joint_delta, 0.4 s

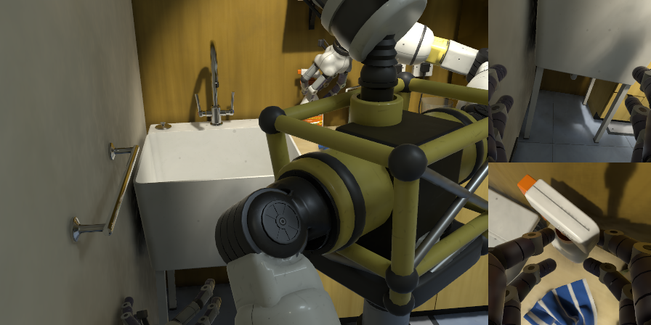R joints 107 69 -89 101 -101 77 -54, 818 -617 973, 56 -4 -83, -6 -100 0, 47, tips 29 -36 235, 29 37 234, -29 37 235, -29 -37 234. L joints -39 11 19 129 102 -49 22, 454 316 626, 75 -65 -7, -62 -74 25, 202, tips 29 117 235, 29 -117 234, -29 -117 234, -29 117 234. Torso joints 449. Camera -490 784 1474, 73 -56 -39, -62 -78 -3

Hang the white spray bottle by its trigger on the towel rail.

R500500500500500500500465t500511499i500484499m500484499r500516499
